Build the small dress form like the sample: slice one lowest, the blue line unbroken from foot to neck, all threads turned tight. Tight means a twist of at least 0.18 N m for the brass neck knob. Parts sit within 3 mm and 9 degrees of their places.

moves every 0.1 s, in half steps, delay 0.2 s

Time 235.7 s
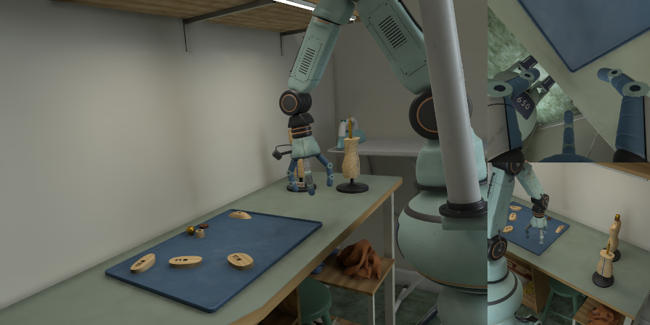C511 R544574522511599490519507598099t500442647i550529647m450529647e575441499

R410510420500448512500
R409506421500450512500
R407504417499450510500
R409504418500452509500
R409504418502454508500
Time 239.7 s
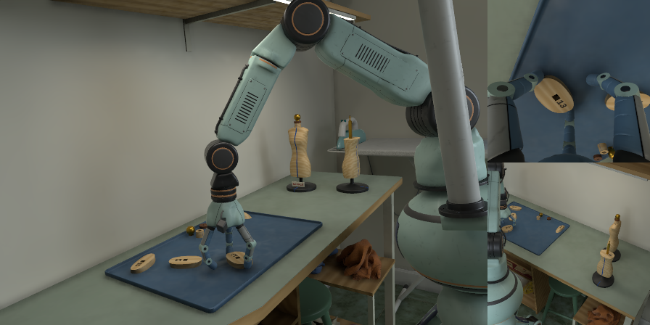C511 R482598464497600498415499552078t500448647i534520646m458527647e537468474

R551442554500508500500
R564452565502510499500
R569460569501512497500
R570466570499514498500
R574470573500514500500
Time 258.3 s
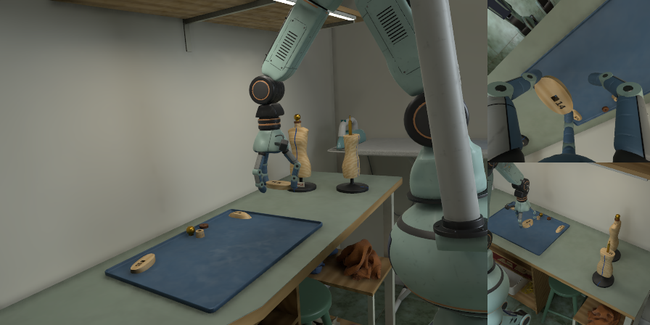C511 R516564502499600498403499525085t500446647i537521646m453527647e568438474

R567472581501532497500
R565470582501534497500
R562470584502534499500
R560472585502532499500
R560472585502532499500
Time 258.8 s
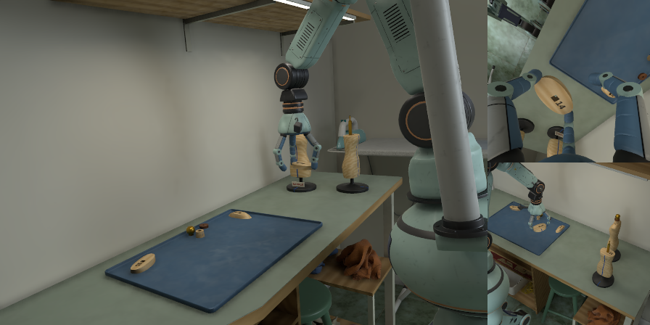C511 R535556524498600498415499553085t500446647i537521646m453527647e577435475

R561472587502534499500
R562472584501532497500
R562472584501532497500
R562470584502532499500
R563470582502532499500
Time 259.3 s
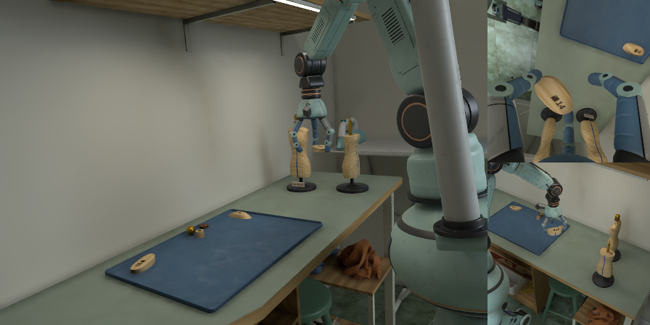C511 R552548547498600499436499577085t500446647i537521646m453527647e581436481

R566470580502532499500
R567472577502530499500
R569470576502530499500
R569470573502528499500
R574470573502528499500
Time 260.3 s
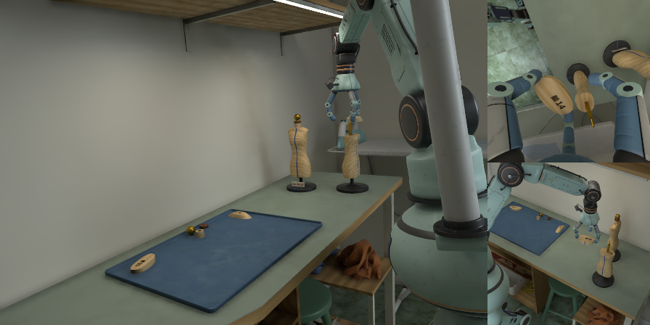C511 R590531590497600501487499599085t500446647i537521646m453527647e590445504

R544478593500524500500
R523486593500520500500
R503492586502516499500
R492496562502512499500
R490500538502508499500
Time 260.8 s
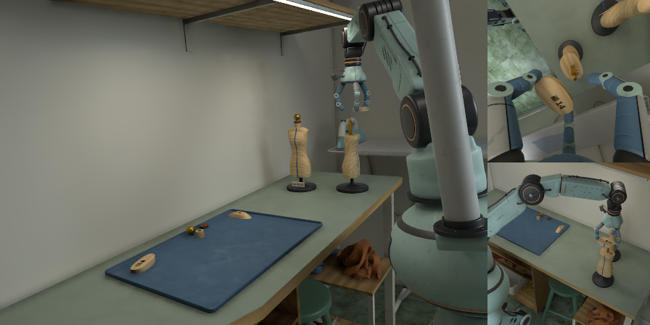C511 R601525614497600501509499600085t500446647i537521646m453527647e598462525

R492500518
hold
hold
hold
R480506489498500501500
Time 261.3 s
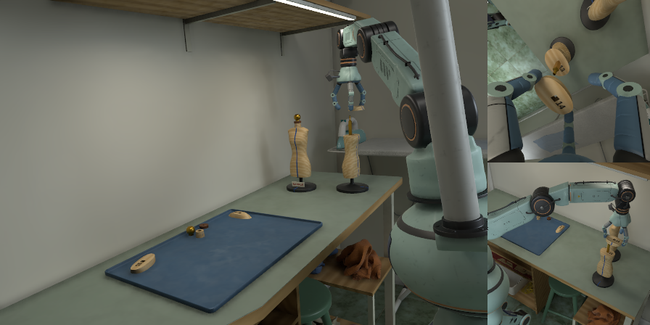C511 R600524621498600502514499599085t500446647i537521646m453527647e599475535

R460512479
R464510481
R481508490
R494514497
R500518500
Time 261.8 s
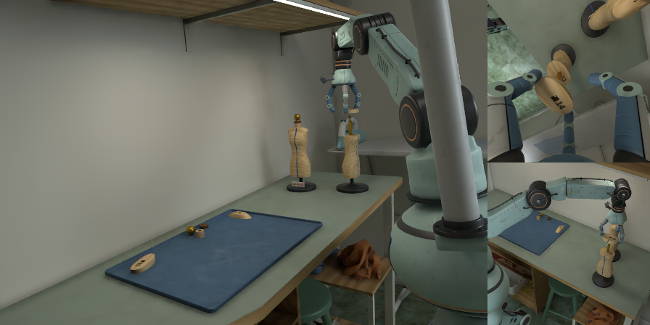C511 R593526618498600501514499599085t500446647i537521646m453527647e596470531

R500520500
R499526498
R500528500
R502526499
R500528500
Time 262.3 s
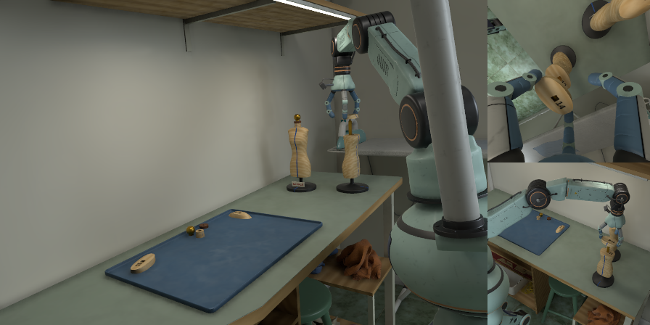C511 R593531618498600501514499599085t500446647i537521646m453527647e595469530

R500532500
R500546500
R500554500
R500542500
R500524500
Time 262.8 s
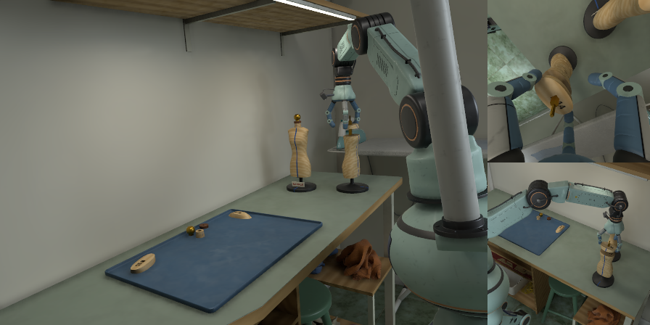C511 R593542618498600501514500599085t500446647i537521646m453527646e594470531

R500512500
R500506500t500505500m505494500
Rt500502500m502498500
R498500501t500499500i501501500m499500500
Rt500497500i503502500m497501500
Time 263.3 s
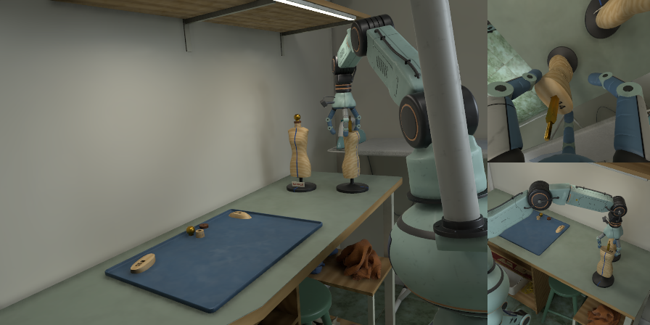C511 R593548618498600501514499599085t500446647i537521646m453527647e594471532

Rt500495500i505503500m496502500
Rt500488500i516509501m490505500
Rt500492500i515509501m493504500
Rt500497500m497502500
Rt500502500
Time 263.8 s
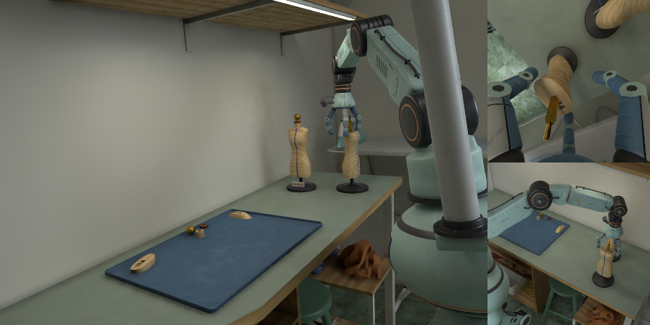C511 R593548618498600501514499599103t500437647i546527647m446531647e594471532

Rm501499500
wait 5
R498500501
hold
hold
hold
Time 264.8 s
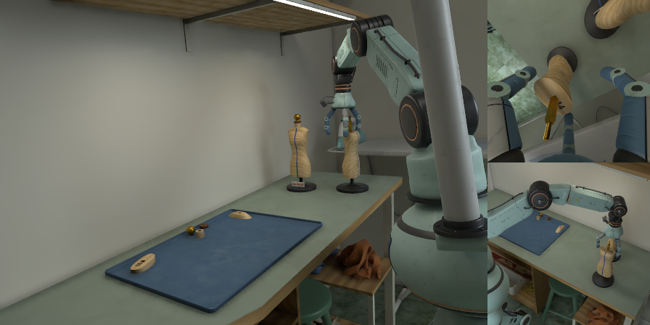C511 R593548618498600501514499599110t500437647i554531647m445532647e594471532

R497490502
R492476507
R486456512
R486442508497498499500t500498500i503501500m498501500
R509448476497488499500
R535462436500478500500i502501500
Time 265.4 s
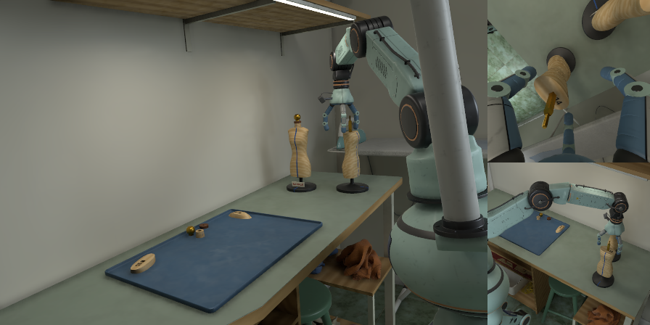C511 R591542619498600501514499599110t500437647i554531647m445532647e594472532

R532484403503472501500
R512508387500470500500
R487522385499468498500
R468528387499466498500
R455530390497464499500
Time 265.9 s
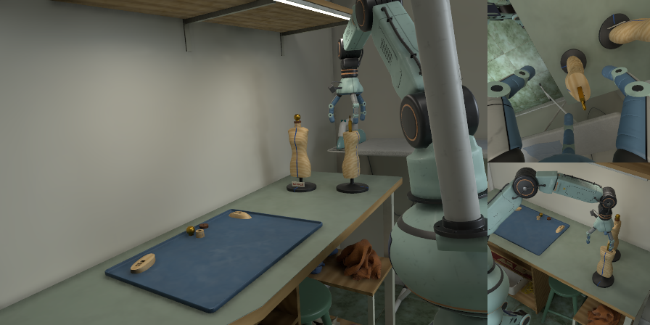C511 R596535601498600501494499600114t500435647i556532647m443533647e594454516

R447528395497462499500
R439528401497460499500
R434530404500458500500
R431530408500458500500
R430528409497456499500
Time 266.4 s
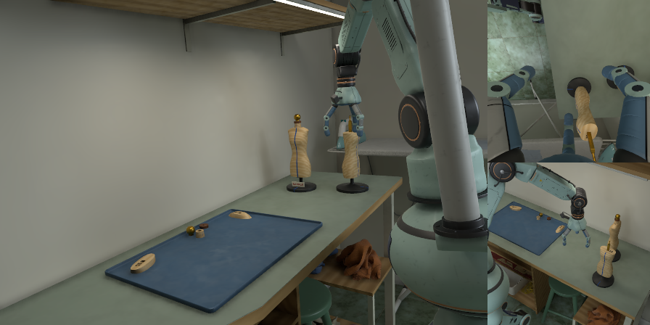C511 R583543572499600501459499591114t500435647i556532647m443533647e588440495

R426526411497454499500
R423526413498454501500
R422526416498452501500
R420526417498450501500
R418528418498448501500
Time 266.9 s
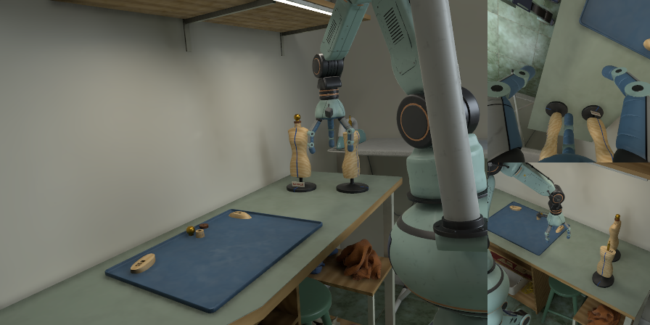C511 R565550549500600501428500569114t500435647i556532647m443533647e584435480

R417528419498448501500
R416526421498448501500
R414526422498446501500
R414526422498446501500
R411526424498446501500
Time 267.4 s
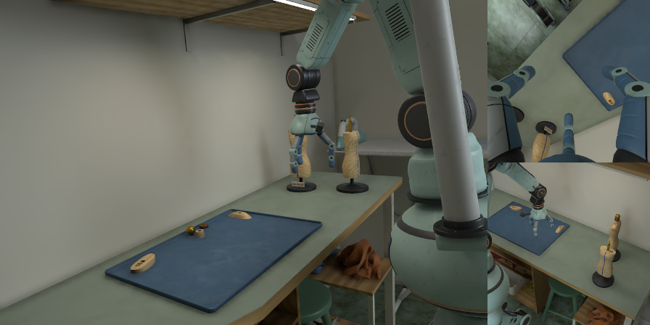C511 R541558523500600500402500522114t500435647i556532647m443533647e579435475

R409526425497444499500
R407524426497444499500
R404524428497444502500
R403526431497442502500
R402524434498442501500
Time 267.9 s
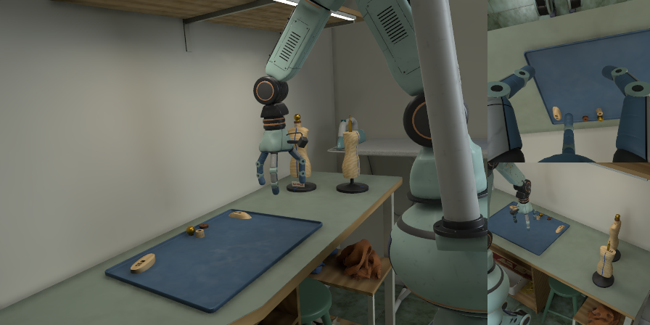C511 R517565502502600500405502469114t500435647i556532647m443533647e567439474

R401524435498444501500
R398524438498444501500
R396522442497444502500
R392518449497446502500
R389518455498448501500
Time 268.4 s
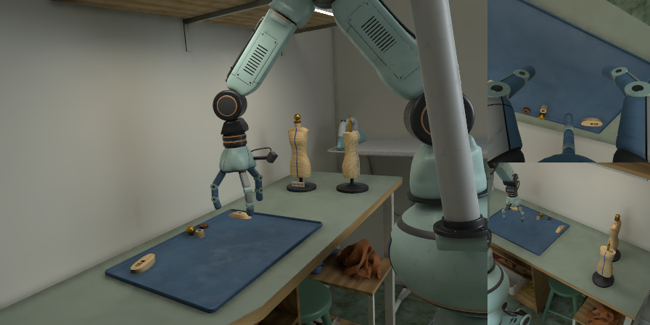C511 R490572483502600500435502424114t500435647i556532647m443533647e549448471

R385516464498448501500
R380514476498448501500
R380514495498450501500
R385518508497454502500
R396530516497458502500
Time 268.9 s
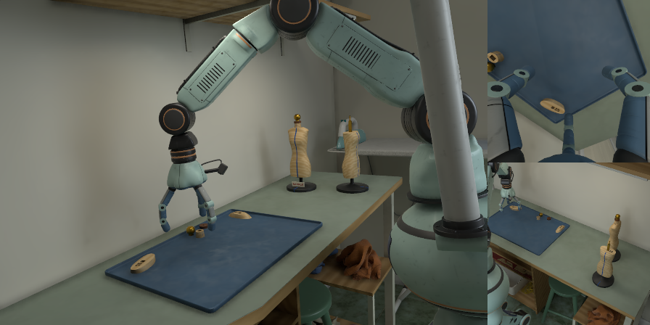C511 R459576471503600500481500402114t500435647i556532647m443533647e529465467

R415542516498464501500
R445540508499476503500
R472532500499486503500
R490516499
hold
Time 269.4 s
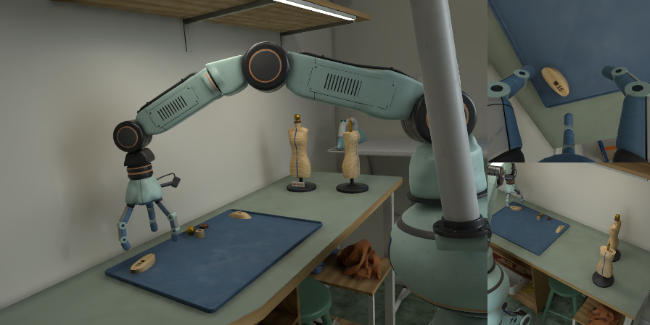C511 R435584473504600499518498402114t500435647i556532647m443533647e514492467

hold
hold
hold
R501522502500498500500
R503546501500494500500
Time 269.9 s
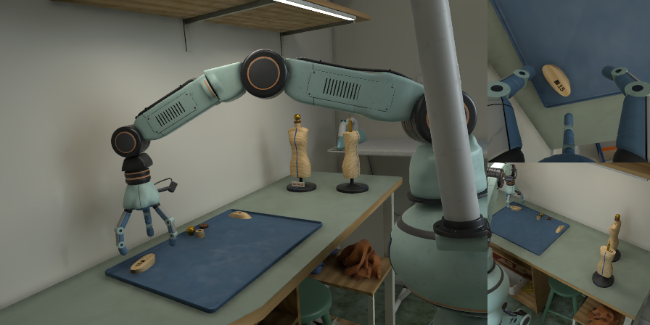C511 R433586473503600499520498402114t500435647i556532647m443533647e513494466

R503552501
R501544502
R500534500
R500524500
R502514499
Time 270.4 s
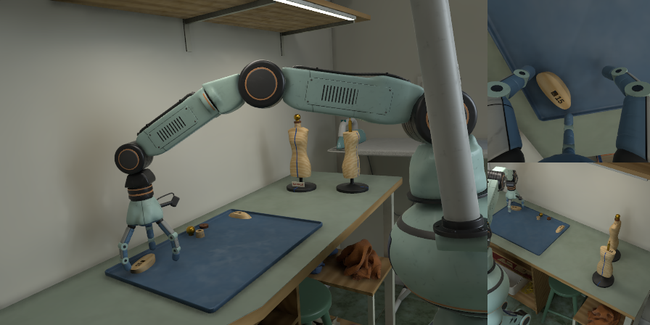C511 R434596473503600499523498403114t500435647i556532647m443533647e511499467

R500506500
R500502500
hold
hold
Rt500507500i495498500m505497500
